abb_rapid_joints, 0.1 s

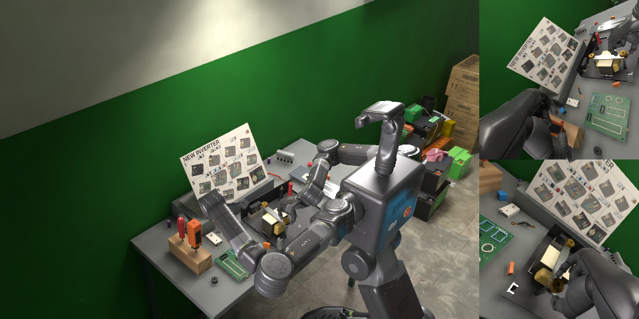R joints 73 -3 -96 113 39 -110 115, 309 103 117, 1 0 -100, 100 -8 1, 19, tips 8 23 123, 17 71 125, 6 44 65, -10 42 57, -22 41 52. L joints 78 97 -66 108 113 -68 -31, 357 430 273, 0 0 -100, -75 66 0, 20, tips 17 -22 107, 17 -72 108, 6 -43 74, -10 -40 66, -21 -39 59. Torso joints 362. Base. Camera -526 1189 1375, 58 -57 -57, -70 -71 -1
T_ROB_R: MoveAbsJ [73.4,-3.3,-96.1,113.1,39.0,-110.4,114.9], vmax, fine, tool0;
T_ROB_R: g_MoveTo 19.0;
T_ROB_R: Set_thumb [8.1,23.4,123.2];
T_ROB_R: Set_index [16.6,70.9,125.0];
T_ROB_R: Set_middle [6.4,43.8,65.5];
T_ROB_R: Set_ring [-9.9,41.7,57.3];
T_ROB_R: Set_little [-22.1,40.7,52.1];
T_ROB_L: MoveAbsJ [77.7,96.7,-66.4,108.4,113.0,-67.7,-30.9], vmax, fine, tool0;
T_ROB_L: g_MoveTo 20.2;
T_ROB_L: Set_thumb [16.7,-22.2,106.7];
T_ROB_L: Set_index [16.7,-71.6,107.7];
T_ROB_L: Set_middle [6.4,-43.3,73.9];
T_ROB_L: Set_ring [-9.8,-40.3,66.0];
T_ROB_L: Set_little [-21.2,-39.1,59.5];
Set_torso [362.3];
Set_base [0.0,0.0,0.0];

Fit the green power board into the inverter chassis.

T_ROB_R: MoveAbsJ [73.4,-3.4,-96.1,113.1,39.0,-110.4,114.9], vmax, fine, tool0;
T_ROB_R: g_MoveTo 21.4;
T_ROB_R: Set_thumb [14.2,22.4,124.2];
T_ROB_R: Set_index [15.6,72.9,125.0];
T_ROB_R: Set_middle [6.5,43.8,71.5];
T_ROB_R: Set_ring [-9.9,41.7,62.3];
T_ROB_R: Set_little [-22.1,40.7,56.2];
T_ROB_L: g_MoveTo 20.9;
T_ROB_L: Set_thumb [16.9,-21.9,106.9];
T_ROB_L: Set_index [16.4,-71.6,107.6];
T_ROB_L: Set_middle [6.4,-43.9,73.7];
T_ROB_L: Set_ring [-9.9,-40.1,65.4];
T_ROB_L: Set_little [-21.0,-39.0,59.5];
Set_base [0.0,-0.1,0.0];
